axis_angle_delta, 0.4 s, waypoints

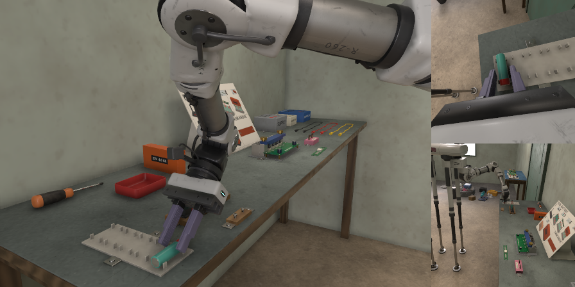R 664 111 28, 0 71 -71, 100 0 0, 30. Base. Camera 320 520 323, 52 -83 -22, -85 -53 -1

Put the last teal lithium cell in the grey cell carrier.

position: 0.0 0.0 -0.5; rotation: -0.91 -0.15 -0.38 0.1
base: 0.0 0.0 0.0
